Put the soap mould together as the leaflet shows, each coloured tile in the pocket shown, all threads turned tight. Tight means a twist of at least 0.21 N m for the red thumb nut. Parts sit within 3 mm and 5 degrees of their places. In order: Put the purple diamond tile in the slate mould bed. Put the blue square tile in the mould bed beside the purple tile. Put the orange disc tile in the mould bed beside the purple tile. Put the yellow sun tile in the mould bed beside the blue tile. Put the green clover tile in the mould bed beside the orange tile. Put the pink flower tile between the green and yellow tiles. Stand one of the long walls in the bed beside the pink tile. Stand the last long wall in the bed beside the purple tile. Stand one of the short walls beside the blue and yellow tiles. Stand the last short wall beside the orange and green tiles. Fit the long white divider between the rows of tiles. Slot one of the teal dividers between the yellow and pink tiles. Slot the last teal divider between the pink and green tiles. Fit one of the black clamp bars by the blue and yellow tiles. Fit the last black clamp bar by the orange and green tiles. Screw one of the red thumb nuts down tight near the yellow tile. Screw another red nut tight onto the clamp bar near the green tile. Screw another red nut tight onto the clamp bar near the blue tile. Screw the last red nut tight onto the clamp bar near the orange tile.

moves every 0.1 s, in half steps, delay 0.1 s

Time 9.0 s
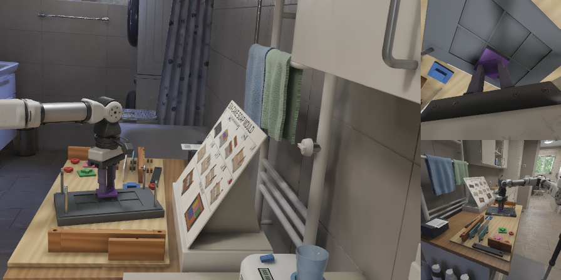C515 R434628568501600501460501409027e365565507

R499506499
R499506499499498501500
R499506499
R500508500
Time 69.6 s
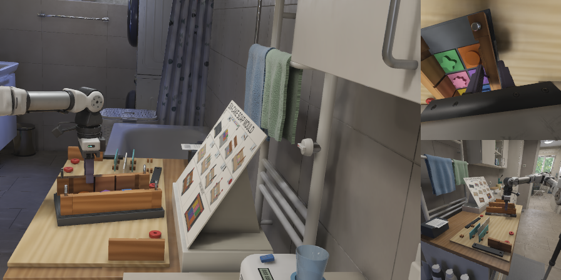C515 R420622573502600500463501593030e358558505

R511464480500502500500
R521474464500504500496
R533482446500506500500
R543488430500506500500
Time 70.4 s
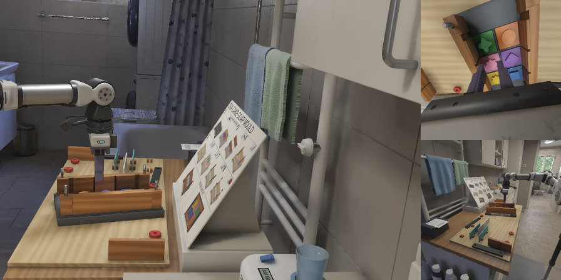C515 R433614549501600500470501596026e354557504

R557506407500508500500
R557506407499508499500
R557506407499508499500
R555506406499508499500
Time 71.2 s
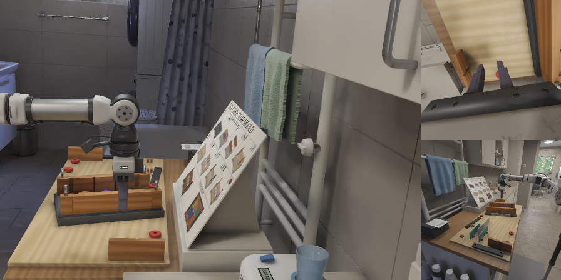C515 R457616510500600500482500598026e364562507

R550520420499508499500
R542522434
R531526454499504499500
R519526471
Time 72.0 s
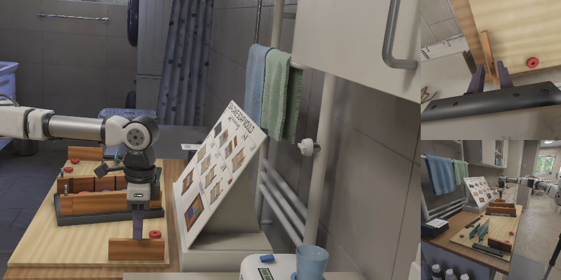C515 R467623492500600500487500599026e379568516

R500518500
R499536501
R499546501
R500540500
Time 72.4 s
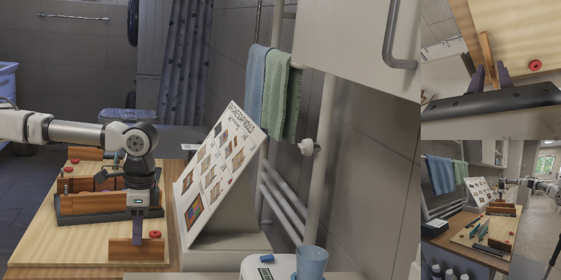C515 R467628492500600499487501599026e379570515

R500524500
R500508500
hold
R500500500497500500474
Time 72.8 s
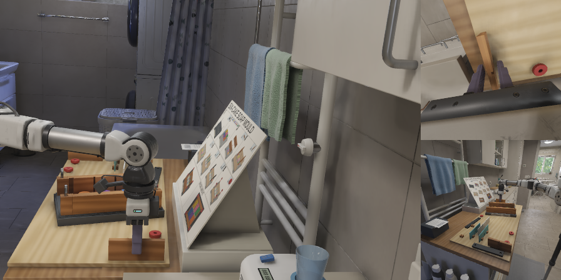C515 R467632492501600499487501599026e379573515

hold
R500500500500500500500
hold
hold
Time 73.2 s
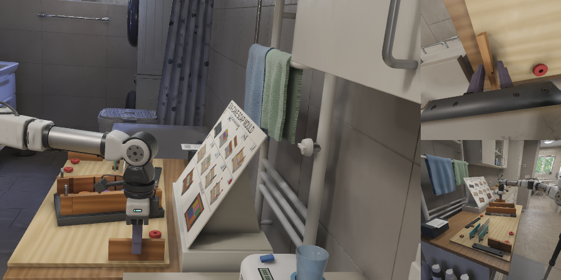C515 R467632492501600499487501599021e378572515

hold
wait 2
R500484500
R500466503500498500500
R499450507500494500500
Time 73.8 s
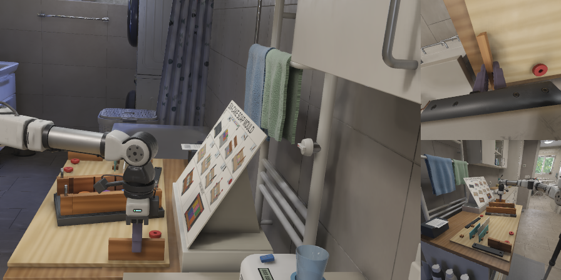C515 R467632492500600499487501599011e378572515

R499448516500490500500
R497450525500484500500
R496450535500476500500
R493454544500470500500
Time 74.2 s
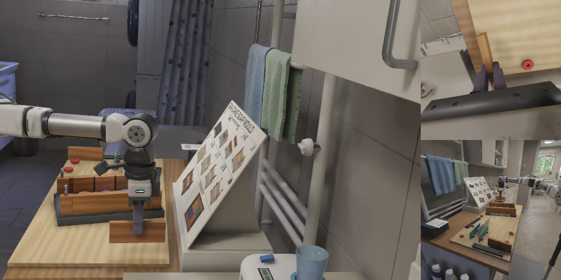C515 R467621495501600499480501598011e377567515

R494456552500464500500
R494462561501458501500
R491462569501452501500
R490466579501446501500
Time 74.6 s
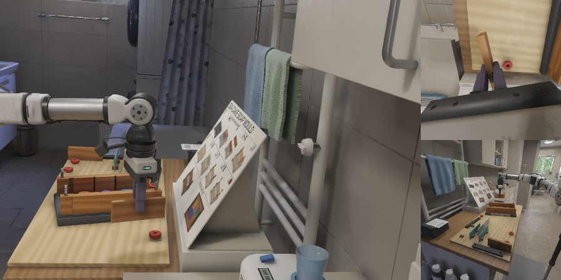C515 R465612506501600499456502590011e375562514

R490468588500442500500
R490470596500436500500
R488474601501430501500
R488478603501428501500
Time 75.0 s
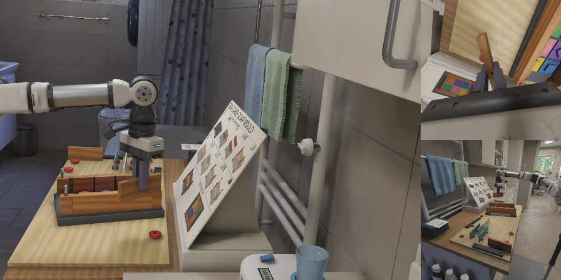C515 R464606524501600499423502564011e373558514

R488480603500428500500
R488484601500432500500
R490490593501438501500
R491500584501444501500
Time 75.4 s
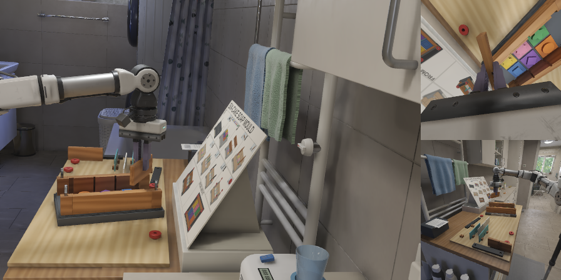C515 R461601545501600499402501518011e376556516

R491506575500450500500
R492512562500456500500
R495518554501464501500
R496528541501472501500
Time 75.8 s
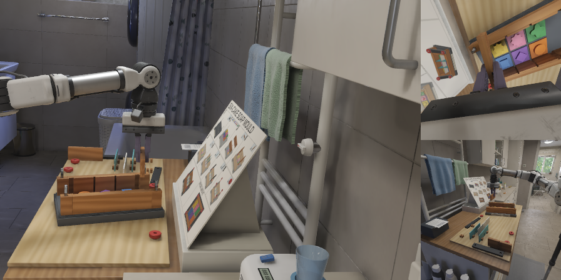C515 R459602561501600499402501481011e380557519

R496536533500478500500
R497538520500486500500
R499534510501492499500
R499520504
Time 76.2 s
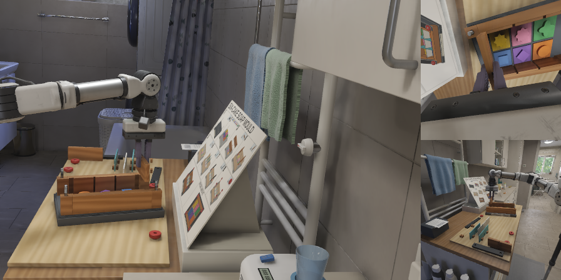C515 R459609568500600499407500464011e382560520

hold
hold
R500506500
R500510500499500501500
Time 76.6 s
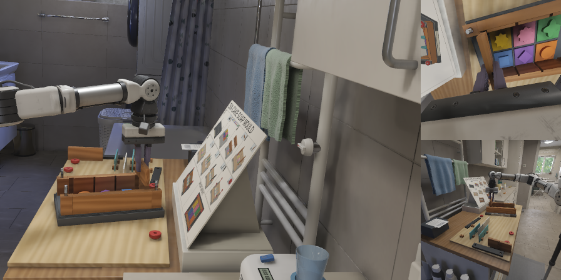C515 R458612569501600500407501463011e382562519

R500512500
R501510499
R500516500
R501522501
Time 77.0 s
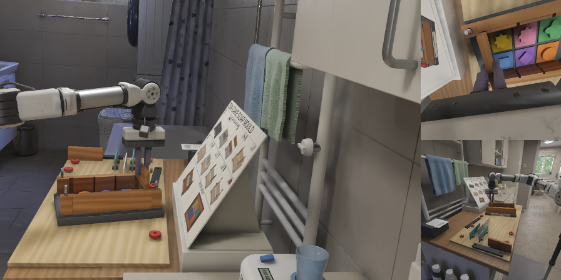C515 R459614569500600499407500463011e382563519

R501534501
R500540500
R500542500
R500538500
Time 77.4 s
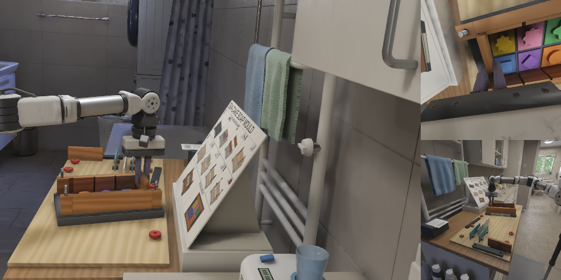C515 R459622569500600499407500463011e383566519

R500528500e500522497
R500516500
hold
hold
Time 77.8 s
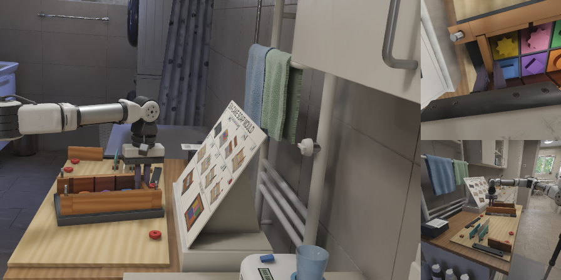C515 R459626569500600499407500463011e383570519

R500504500500500500510
R500504500500500500509
hold
hold
hold
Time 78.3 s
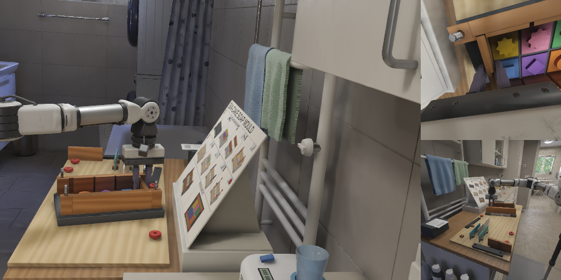C515 R459627569500600499407500463020e383570518

hold
R499488501
R500466503
R496448507500498500500
R492442511500496500500
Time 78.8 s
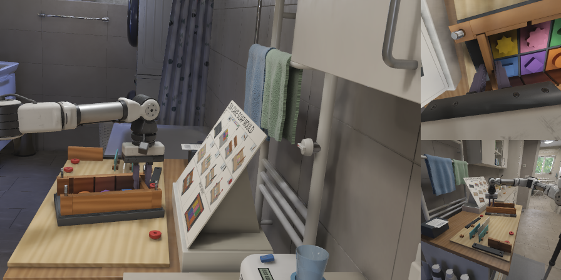C515 R459624569500600499407500463020e383568519

R487446519500492500500
R483452526500490500500
R479460533500488500506
R474468538500486500500
